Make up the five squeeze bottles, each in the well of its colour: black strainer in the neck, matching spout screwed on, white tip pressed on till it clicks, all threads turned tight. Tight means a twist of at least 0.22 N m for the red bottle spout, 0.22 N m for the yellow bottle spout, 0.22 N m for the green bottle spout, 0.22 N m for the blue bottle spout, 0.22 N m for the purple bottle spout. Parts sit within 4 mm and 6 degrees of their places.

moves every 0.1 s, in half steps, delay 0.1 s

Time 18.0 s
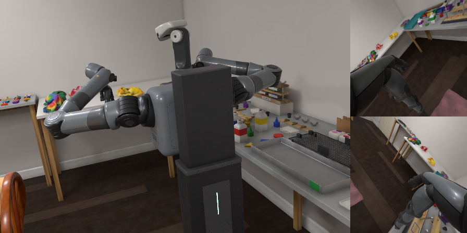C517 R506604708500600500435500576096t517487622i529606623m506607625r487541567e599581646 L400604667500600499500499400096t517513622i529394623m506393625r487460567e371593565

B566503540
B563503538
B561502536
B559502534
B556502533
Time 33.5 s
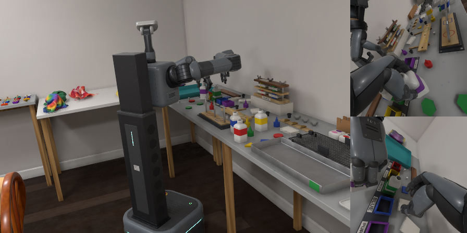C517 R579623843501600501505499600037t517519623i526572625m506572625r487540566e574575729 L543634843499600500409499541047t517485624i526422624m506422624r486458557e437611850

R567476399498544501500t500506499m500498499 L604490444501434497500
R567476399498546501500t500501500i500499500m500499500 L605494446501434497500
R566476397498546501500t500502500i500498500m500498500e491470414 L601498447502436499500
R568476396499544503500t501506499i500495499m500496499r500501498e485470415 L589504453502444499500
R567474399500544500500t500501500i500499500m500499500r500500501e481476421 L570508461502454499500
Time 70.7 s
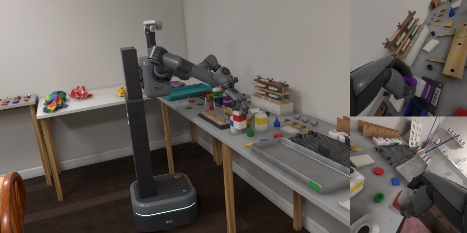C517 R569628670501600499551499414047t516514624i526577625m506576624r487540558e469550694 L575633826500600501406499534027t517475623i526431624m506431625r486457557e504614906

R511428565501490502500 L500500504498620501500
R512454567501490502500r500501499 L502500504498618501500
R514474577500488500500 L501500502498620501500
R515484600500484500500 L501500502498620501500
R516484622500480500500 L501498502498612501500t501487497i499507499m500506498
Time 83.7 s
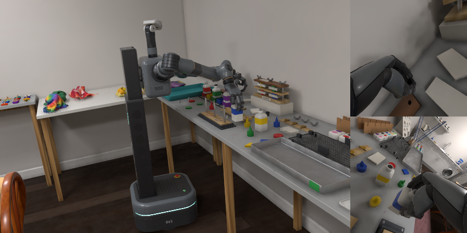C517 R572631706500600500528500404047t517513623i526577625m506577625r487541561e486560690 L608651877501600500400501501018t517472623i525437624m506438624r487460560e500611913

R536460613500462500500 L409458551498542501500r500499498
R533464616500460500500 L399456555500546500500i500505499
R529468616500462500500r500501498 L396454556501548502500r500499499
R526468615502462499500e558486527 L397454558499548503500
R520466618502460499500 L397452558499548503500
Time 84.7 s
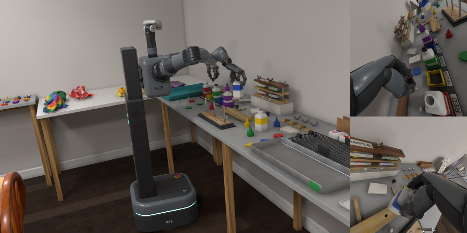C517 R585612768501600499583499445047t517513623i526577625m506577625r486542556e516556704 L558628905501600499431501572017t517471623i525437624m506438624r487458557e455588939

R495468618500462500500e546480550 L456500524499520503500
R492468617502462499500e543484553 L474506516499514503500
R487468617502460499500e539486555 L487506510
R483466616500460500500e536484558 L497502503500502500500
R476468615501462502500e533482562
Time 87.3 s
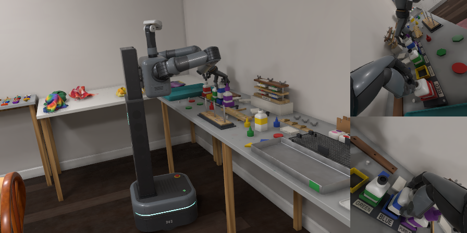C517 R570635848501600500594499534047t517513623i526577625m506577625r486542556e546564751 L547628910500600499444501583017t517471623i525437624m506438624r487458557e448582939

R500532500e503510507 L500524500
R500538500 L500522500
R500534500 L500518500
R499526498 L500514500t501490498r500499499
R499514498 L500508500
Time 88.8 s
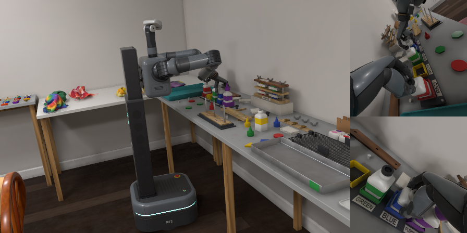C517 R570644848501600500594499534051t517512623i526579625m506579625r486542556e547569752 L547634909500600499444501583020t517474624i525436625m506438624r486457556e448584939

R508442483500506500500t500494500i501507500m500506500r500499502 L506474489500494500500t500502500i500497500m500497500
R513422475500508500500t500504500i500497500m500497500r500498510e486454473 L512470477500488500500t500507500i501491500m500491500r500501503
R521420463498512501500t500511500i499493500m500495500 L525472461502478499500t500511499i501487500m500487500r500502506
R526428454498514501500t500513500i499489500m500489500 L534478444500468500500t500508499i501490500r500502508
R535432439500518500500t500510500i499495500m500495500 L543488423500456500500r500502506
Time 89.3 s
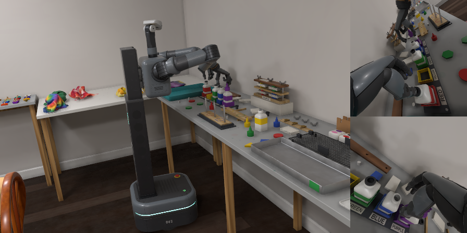C517 R574627842501600500596500527045t517516624i526577625m506577625r487540565e544561746 L551627904500600500434500576038t517481624i526426625m506427624r487459560e449583939

R541438428500522500500t500503500i500495500m500495500r500500501 L548498405500446500500t500501500i500499500r500501505
R539456429500522500500t500503500e476476456 L543502392500440500500
R537478434498522501500i500496499m500497499 L536502386499438498500
R542506427497524499500t500501500i500499500m500499500 L524502385501436497500
R548528416500526500500t500501500 L515504384501434497500
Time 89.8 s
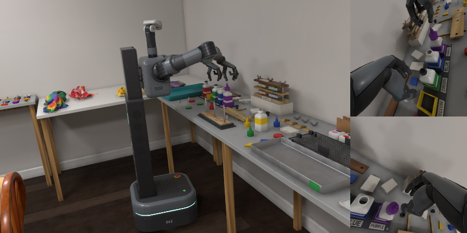C517 R584616824501600500600500508031t517523624i526570625m506571624r487540567e539555734 L561627877499600500406499534043t517483623i526424625m506424624r487460566e463589938

R554544403500530500500i500501500 L504506383499432498500
R556548397500532500500e485518461 L493506383499434498500
R557550395500532500500e485516465 L480506389501436497500
R556548397499532498500e486520469 L472508396501440497500
R556548397499532498500e489522474 L467520410500448500500e590506415
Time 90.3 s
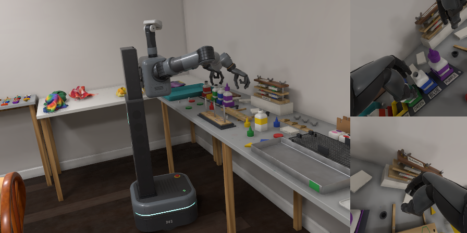C517 R600629794500600500597500477031t517523624i526570625m506571625r487540567e534561721 L559628844500600500405500470043t517483623i526424625m506424624r487460566e499605918

R556548397500532500500e491520480 L466534421498454501500e574478429
R558548398500532500500e495522485 L460552423498454501500e568462431
R557548399499532498500e498524490 L454564424499454503500e567446423
R556548397499532498500e502522495 L455562432501458502500e560442422
R554546403500530500500 L462550447500466500500e543456429
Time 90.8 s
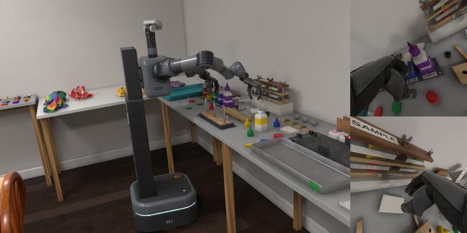C517 R614641770500600500588500452031t517523624i526570625m506571625r487540567e533565717 L549641826499600500423499436043t517483623i526424625m506424624r487460566e514598902

R545538417500526500500 L471532464500476500500e526476449
R537532434497520499500 L482518479498486501500e514486468
R525520457497514499500 L492508491498494501500e506494484
R515512474499508498500
hold
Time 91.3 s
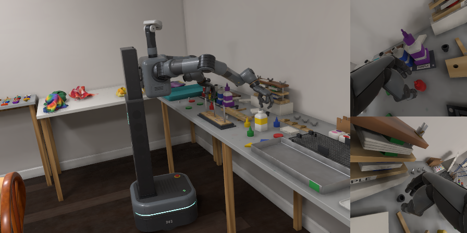C517 R624649752500600499577500436031t517523624i526570625m506571625r487540567e534570718 L544647818499600500434500425043t517483623i526424625m506424624r487460566e521591890

hold
R500498500
hold
R500502500 L500504500
R503510503 L504518498e503488497
R509520505 L507536495e506478493
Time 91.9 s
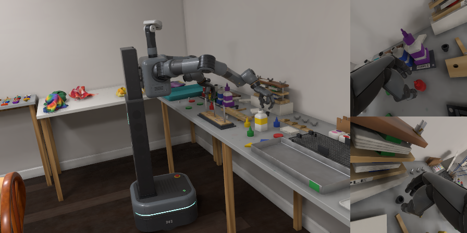C517 R625650751501600499576499435031t517523624i526570625m506571625r487540567e535571718 L544648818499600500434500425043t517483623i526424625m506424624r487460566e521591890

R511530504 L509552496e508476483
R506538504t500503500i500498500m500497500 L506562498t500497500i500503500m500502500e506490484
R503532501t500505500i500496500m500495500 L504550498497500499500t500495500i500505500m500505500e502504490
R500520500t500505500i500496500m500495500 L500532500t500495500e500508496
R500506500t500505500i500496500m500495500 L498516501t500495500i500505500m500505500
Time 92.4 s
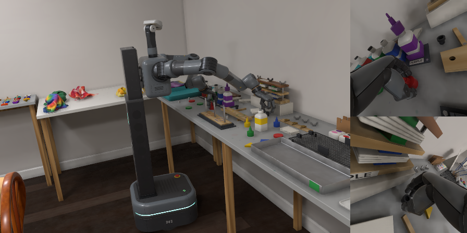C517 R627658751500600499576499435025t517526624i525568625m506567625r487540567e537575721 L545661818499600500434499425037t517480623i526427625m506427624r487460566e523588886

Rt500504500i500496500m500495500 L498504501500500500500t500496500i500505500m500505500
Rt500504500i500495500m500495500 Lt500496500i500505500m500505500
Rt500501500i500499500m500499500 Lt500501500i500501500m500502500
Rt500505498i500499499m500498498r500500499 Lt500496499i500501499
Rt501510497i500497499m500497498r500500497 L500500500t501492498i500503499m500502499r500499498
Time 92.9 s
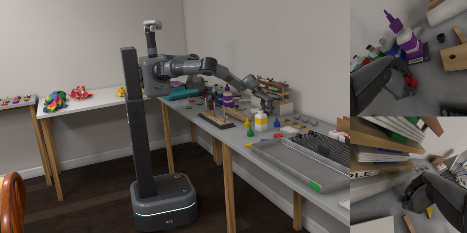C517 R627658751501600499576499435019t517528624i525565625m506563625r487540567e537575721 L545662818499600500434499425031t517479624i526431625m506431625r487460566e523589886

Rt501512497i500496499m500495498 Lt501488498i500504499m500503499r500500497
Ri500495499r500500497 L500498500t501490498i500505499m500504498
Rr500500497 L504484505500504500500i500506499m500505498r500500497
R498496501i500494498r500500497 L510464513500512500500r500500497
R496484506t500509497r500500497 L520438531500524500500
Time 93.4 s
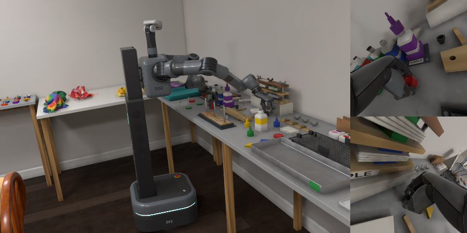C517 R627658751501600499576499435017t517531623i525565625m506563625r487540562e537575721 L546659819499600500431499428028t517476623i525431625m506431624r487460562e522586888

R494468511 L531414546500534500500t500490498r500500497
R487452521500498500500r500500497 L536404558500542500500e457424586
R479444533500494500500 L539402566500546500500e439424596
R470448550500492500500 L536410567500546500500r500499498e427436593
R460456568501490502500t502510498r500501499 L532422569502544499500
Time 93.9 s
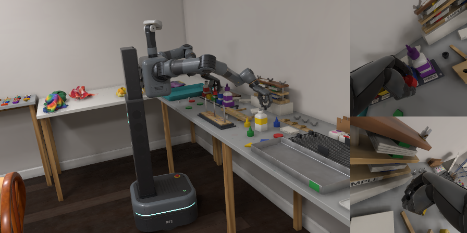C517 R623648757501600499578499437017t516530623i525565624m506563625r487540558e536571719 L555637832499600499411499454028t516476623i525431625m506431624r487460559e513571906

R450454585501486502500 L531442576502546499500
R443450595500484500500e503474512 L530462585500550500500t501490498r500499498
R440446602500484500500r500501499e506468519 L527478602500554500500
R440446602500484500500e509470526 L522484615500556500500
R439446601501484502500 L510492624500552500500
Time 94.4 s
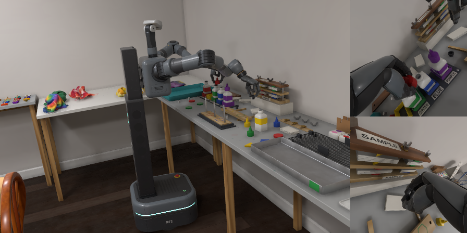C517 R609635781501600500585499448017t517530623i525565624m506563625r487542557e535564721 L562626855499600500400499499028t516476623i525431625m506431624r487458557e488563927

R441446600501484502500 L500496624500548500500
R441448600498486501500 L485498626499542498500
R441448600500484500500e515470550 L473500629499536498500
R441446600501484502500 L460502629502528499500
R440446598501484502500 L451502619503520501500
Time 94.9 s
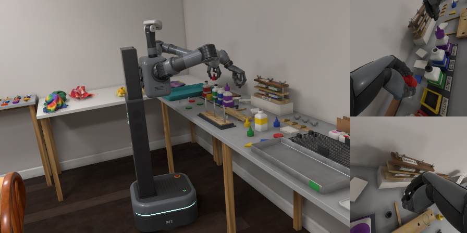C517 R593621808501600500592499461017t517530623i525565624m506563625r487542557e539558731 L559625889500600499407500536028t516476623i525431625m506431624r487458556e458561935

R444450592500486500500 L449502598501512502500
R450458585500486500500 L454502579500508500500
R456478574500488500500 L467504554
R462500564500490500500e508492549 L479504533
R465528559501490502500e509502551 L490502513
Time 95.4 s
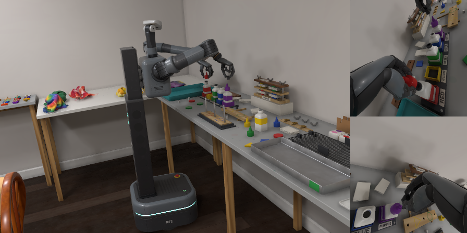C517 R578611830501600499596498473017t517530623i525565624m506563625r487542557e542553746 L548626911501600499410501544028t516476623i525431625m506431624r487458556e441559934

R465548559501490502500
R467554556500492500500 L501500497501500502500t502490498r500499500
R471550550502492499500 L502500499
R478538536 L500500500
R485524522500496500500
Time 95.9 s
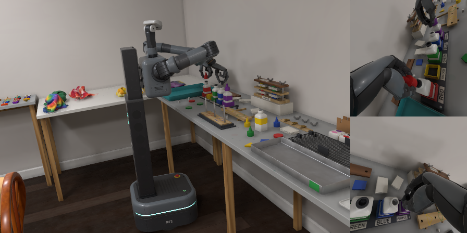C517 R570623845501600500598499480017t517530623i525565624m506563625r487542557e544557759 L548626912500600499410500544028t517476623i525431625m506431624r486457556e440559934

R493510509500498500500
hold
Rt500510497r500501500
L500500500
hold
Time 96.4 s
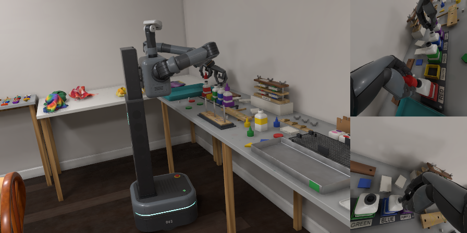C517 R569625847501600500598499481017t517530623i525565624m506563625r486542557e545559762 L548626912500600499410500544028t517476623i525431625m506431624r486457556e440559934

R503504503 L498504496
R505508507 L496508491
R504516505 L495510489
R501522502 L495512489
R500524500 L497516493
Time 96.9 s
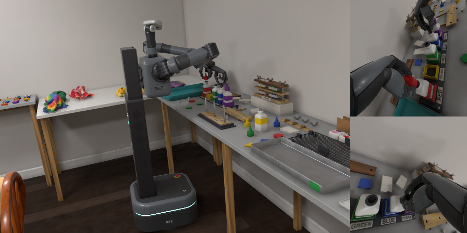C517 R570628848501600499598499481017t517530623i525565624m506563625r486543557e545560763 L547627910500600499410500544028t517476623i525431625m506431624r486457556e439559934

R500522500 L498520496
R500518500e501502502 L500518500
R500514500 L500510500
hold
R499502498 L499500498
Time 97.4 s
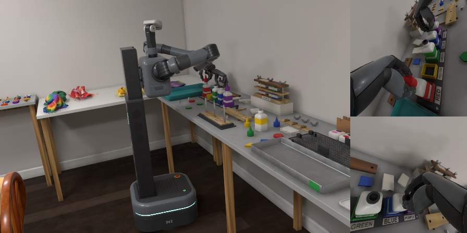C517 R570633848501600499598499481017t517530623i525565624m506563625r486543557e546562764 L547631909500600499410500544028t517476623i525431625m506431624r486457556e440559934

hold
hold
Rt501507498i500496499m500496498 L500506500
R500498500t500502500i500499500m500499500 L500510500
Rt500499500i500501500m500501500 L500510500
Rt500499500i500502500m500502500 L500508500502504499500
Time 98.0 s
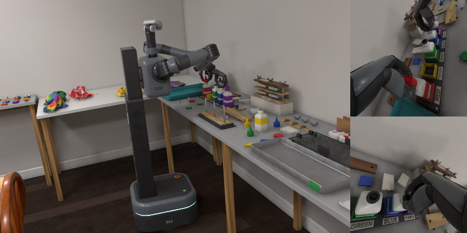C517 R570633848501600500598499481018t517530623i525565624m506563625r486543557e546562764 L546632909500600499410500544028t517476623i525431625m506431624r486457556e440559934

R500494500t500499500i500502500m500502500 L498506501502530499500
R500488500t500498500i500503500m500503500 L498502501500560500500
R501484497m500502500 L501502502501578502500
R505478491t500492500i501508500m500508500r500499503 L503502501501594502500
R508468479500502500500t500490500i501509500m500510500r500498506 L500500500500606500500t499491498e590508502
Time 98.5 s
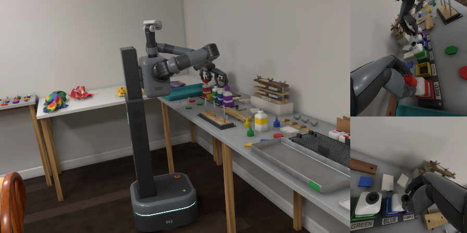C517 R569630848501600500598499481024t516527624i525569624m506567625r486543557e546561764 L546634910500600500432500573028t518476623i525431625m506431624r486457556e447560935

R515448463500506500500i501506500r500497507 L500500500498612501500
R518434451501508502500r500499506 L501500502501612502500
R521442443501508502500r500500504e486470447 L501502502501614502500
R521460438500510500500r500500503 L500502500503612501500
R528480424498512501500 L500500500503612501500e580512474
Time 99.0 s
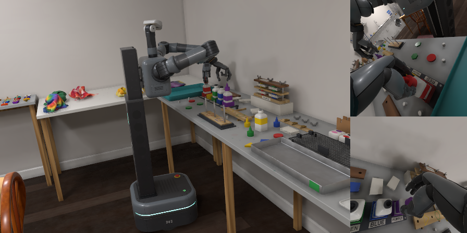C517 R573617837500600500597500477042t516518624i526576624m506577625r487540565e543555753 L547634910500600499525501597028t517476623i525431625m506431624r486457556e471564934

R534498407498514501500 L501500502503602501500t500493499i500504499m500503499
R538516392500516500500 L503500501503562501500t500498500i500501500m500501500
R541524384500518500500e474508420 L503498501503512501500t500501500i500499500m500499500
R541526384500518500500 L499500503502454499500t500501500i500498500m500499500
R542526386497518499500 L497502503500410500500t500502500i500498500m500498500e448490520
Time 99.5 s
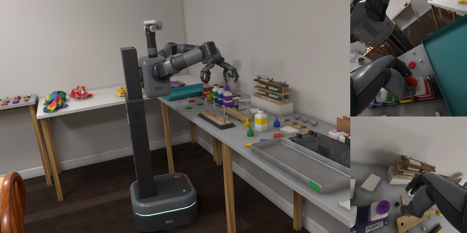C517 R583618812500600500593500464043t516517624i526576624m506577625r487540567e538555733 L547634910500600500579500561030t517477623i526431625m506431624r486457556e484566930

R540530387498518501500 L496500502500390500500t500502500i500497500m500497500
R541528384500518500500 L498500501500386500500t500505500i501494500m500494500r500501502
R542530381500518500500e463512444 L499498498500386500500r500502506e405478517
R542530381499518498500e465510454 L497498499499386498500t500503500r500503507
R541528384499518498500e467512460 L497498499499388498500r500502506
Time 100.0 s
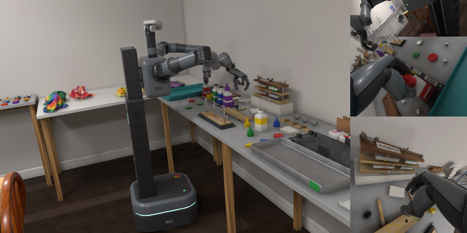C517 R594625781500600500586500449043t516517624i526576624m506577625r487540567e529559715 L547634910499600501498499600041t517482623i526425625m506425624r487458558e465563935

R540528387500518500500e470512465 L497500499499390498500r500500505
R537524399500516500500 L499500498499402498500r500500503
R532520414499514498500 L501500497499414498500r500500502
R531522417497512499500 L501498497498430496500t500496500i500504500m500504500r500500501
R537524403498514501500 L500496496498460496500t500495500i500505500m500505500
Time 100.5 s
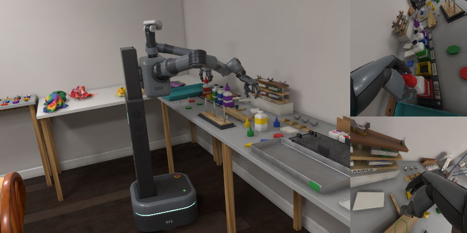C517 R605632753500600500577500436043t516517624i526576624m506577625r487540567e522562707 L546634910499600501419498559043t516483623i526423625m506423624r487460566e444560935

R539528389500518500500
R543528383501518497500e492508491 Lt500496500i500505500m500505500
R543530383499518498500e502508499 Lt500496500i500505500m500505500
R541526388500518500500e508512503 Li500505500m500505500
R537526395500516500500e514514507 Lt500501500i500501500m500501500
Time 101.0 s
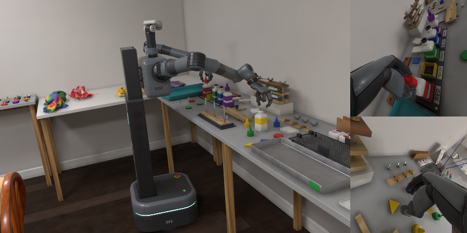C517 R616639724500600500566500425043t516517624i526576624m506577625r487540567e520565704 L546634909500600500410500544031t517478624i526430625m506430625r487460566e440559934

R533522411499514498500e514518507 Lt501496499i500502499m500501499
R527518432499510498500e517520508 L500502500t501492498i500503499m500502499r500500497
R518514455499506498500e511514506 Lt501488498i500505499m500504499
R509508476499504498500e506506504 Lt501490498m500504499r500500497
R503502492 Li500506499m500505499r500500497
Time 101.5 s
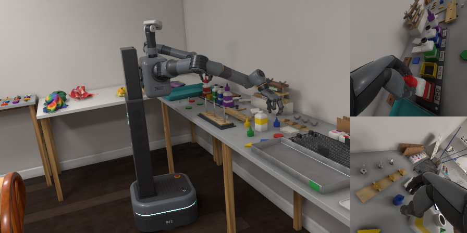C517 R624645702500600500558500418043t516517624i526576624m506577625r487540567e523569706 L546634909500600500410500544029t517476623i526431625m506431624r487460564e441559934

Lr500500497
hold
Lr500500497
R500500500
hold
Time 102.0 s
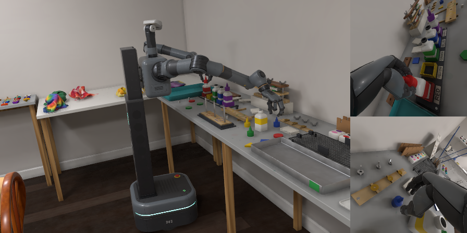C517 R624645701500600500557500418043t516517624i526576624m506577625r487540567e524569706 L546634909500600500410500544028t517476623i526431625m506432624r487460560e441559934

R498500501 Lr500499498
hold
hold
Lr500499499
R500504500 L500500500500510500500t501487497i500507498m500506498
R504514500 L499502503500538500500t501485497i499508498m500507498r500499499
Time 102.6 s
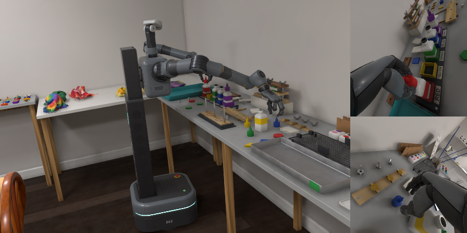C517 R624646701500600500557500418043t516517624i526576624m506577625r487540567e524569706 L546634909500600500410500544028t517476623i526431625m506432624r487458557e441559934

R506526499 L499502503501564502500
R507538501 L501502502501580502500
R507552501 L501502502498596501500
R506558499t501505500i500496500m500495500 L501502502498608501500
R504548500 L501502502500612500500e602512495
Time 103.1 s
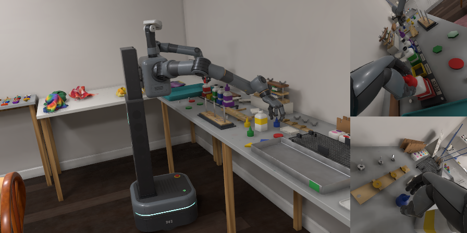C517 R625655701500600500557500418042t516517624i526576624m506577625r487540567e526573708 L546634910500600500458500591028t517476623i526431624m506432624r486458556e452560936

R503528501t500505500i500496500m500494500 L503502501501614502500
R498512501t500504500i500496500m500494500 L501502502503614501500
Rt500504500i500496500m500494500 L501502502503612501500
Rt500499500i500496500m500499500 L501502502503612501500e578512473
Ri500496500 L501500502503596501500t500491498i500505499m500504498
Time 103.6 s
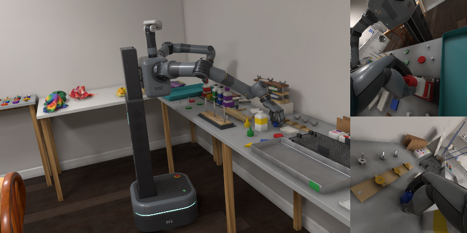C517 R626661702500600500557500418031t517522624i526569625m506569625r487540567e528577709 L547634910501600499565501576028t517476623i526431624m506432624r486458556e481565931

Rt500501500i500501500m500498499 L501500502503554501500t500499500i500501500m500501500
Rt501508499i500499500m500495499r500500499 L499500503503500501500t500501500i500499500m500499500
Rt501514497i500497499m500493498r500500497 L499500503502442499500t500501500i500498500m500498500
R499492503t501512498m500494498 L499502503500404500500t500502500i500498500m500498500
R501476508i500496499r500500497 L496500502500388500500t500502500i500497500m500498500e423482525
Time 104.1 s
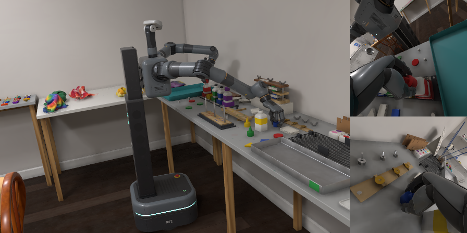C517 R626661701500600500557500418029t517524623i526569625m506569625r487540565e528577709 L547634910500600500562500579032t517478624i526429625m506430625r486458556e482566931

R502460514t501511498i500495499m500493498r500500497 L496500500500386500500t500506500i501494500m500493500r500501503
R500450526r500500497 L497498499499388498500t500505500i500495500r500502506
R500450541r500500497e500472504 L497500499499386498500t500503500m500496500r500502508
R503462566498496501500t501512497r500500497 L500500500499386498500
R502474584498492501500 L500500500497392499500r500500504
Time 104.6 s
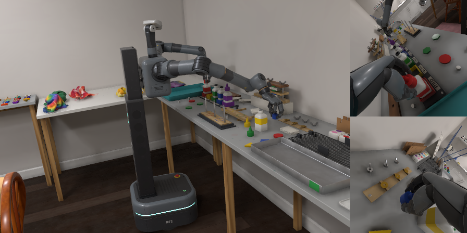C517 R626650709501600500557500418028t517524624i525568624m506568625r487540560e527572709 L546634910499600501464499593043t516483624i526424625m506423625r487460563e459562936

R500482591501490502500m500493497r500501498 L499500498497406499500
R498482590501488502500t501512497i500495499m500492497r500501498 L499500498499416498500r500500502
R496480596500482500500t501513497e511488515 L500496496499436498500t500495500i500505500m500505500
R491474611500474500500i500494499r500501499e509482516 L500494496499468498500
R487470621500466500500e509482516 L499498498t500495500i500505500m500505500
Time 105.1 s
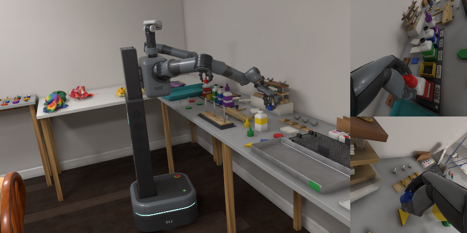C517 R625643737500600499569499428028t517524623i525568624m506568625r487541557e531568714 L546634909499600500410499544037t516480624i526427625m506427625r487460567e441559934

R483470623500460500500t501514497r500501499e507488512 Lt500496500i500505500m500505500
R481474613501458502500r500501499e504488509 L500502500500514500500t500496500i500505500m500505500
R480476594501458502500e503488507 L500502500500544500500t500496500i500502500m500505500
R480480580503460501500t501515496i500493498m500491497e499488503 L500502500500568500500t500497499i500502499m500501499
R479480583502456499500e498490501 L501502502500584500500t501491498i500505499m500503498r500500498
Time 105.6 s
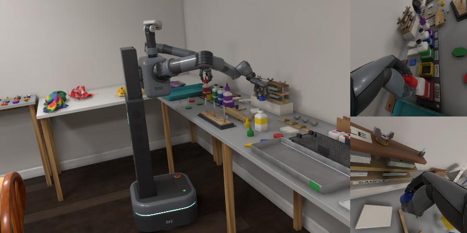C517 R620637763500600499589499455028t517524623i525568625m506568625r486543556e532565716 L546634910499600500421500561030t517478624i526430625m506431625r487460567e443560935

R473478594500446500500e499490503 L501502502500600500500t501486496i499508498m500506497r500500497
R468474601500438500500e499488503 L501500502500610500500t501485496e593508499
R463472601501432502500e499488503 L501500502500612500500t501485497i499509498m500507498r500500497
R461474596501428502500e499488503 L500500500500612500500r500500497
R461476591503426501500e501488506 L500502500502612499500
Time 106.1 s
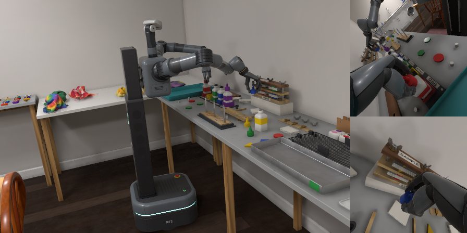C517 R612631789500600499600500509028t517524623i525568624m506568625r486543556e532562717 L547634910500600499503501600028t517476623i526430625m506431624r487460563e464562935

R459476587503424501500 L503502501503612501500m500507498r500500497
R456476585501422502500 L503500501503612501500
R455476583500420500500 L501500502503588501500t500493498i500504499m500504499r500500499
R454476581502418499500 L501500502503544501500t500499500i500500501m500500499r500500502
R451476578501416502500 L499500503503488501500t500501500i500499500m500499500r500500502e496494500
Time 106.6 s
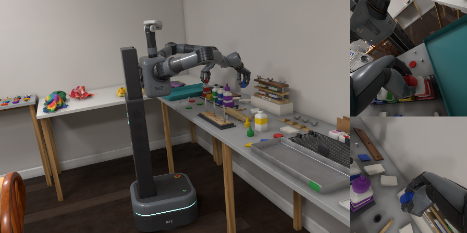C517 R599624814501600499563500578028t517524623i525568624m506568625r486543556e534559722 L547634910500600499581501559030t517477623i526430625m506431624r487460560e485566930

R452478575501414502500 L496500502502432499500t500501500i500498500m500498500
R451478573501414502500 L496500502500400500500t500502500i500498499m500498500
R453480566500416500500e533524556 L498500501500390500500t500503500i500497500m500497500e423484525
R455488561500418500500e535528565 L498500501500386500500t500505500i500495500m500495500r500500502
R455502557500420500500e533534571 L497500499499386498500r500500503
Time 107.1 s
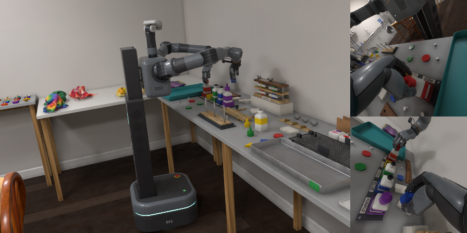C517 R587619831501600499497501600028t517524623i525568624m506568625r486543556e541563732 L547634910500600501521499598036t517479624i526427625m506428624r487460562e473564934

R454514555500420500500e531536580 L497500499497388499500m500497500r500500504
R453518557500416500500e525536594 L499498498497388499500
R457518551498424501500e516528591 L500500500500394500500r500500502
R467514538500442500500e508516573 L499500498499408498500
R475510528500456500500 L498498496499420498500t500499500i500501500r500500501
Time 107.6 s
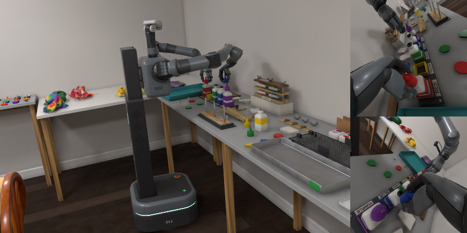C517 R575622845501600499432501573028t517524623i525568624m506568625r486543556e547572754 L546635910498600500429499571043t517483623i526424625m506424624r487460566e449560935

R482508519500466500500 L499496494499442498500t500495500i500505500m500505500
R487504515500476500500
R493504509500486500500 L501500497501494497500t500495500i499505500
Lt500496500i499505500m500505500
R498500501500498500500 Lt500496500i499505500m500505500
